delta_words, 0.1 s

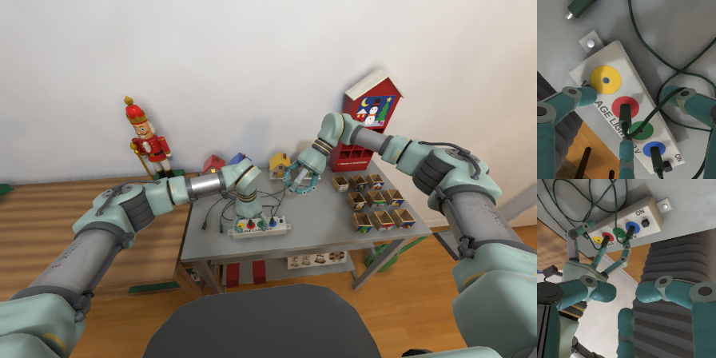R 76 448 418, -54 75 -39, 58 -1 -81, 24, tips 0 -20 133, 17 10 133, -18 10 133. L -64 588 384, 1 100 -1, -10 1 99, 80, tips 0 51 145, 39 -22 147, -43 -24 147. Base. Camera 639, 0 69 72, 100 0 0

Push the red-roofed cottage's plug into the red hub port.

R right 0 open 1t500501500i499500500m500500500 L left 1 up 7 tipaway 0 open 3t500494498i509495500m502501500 B500500500
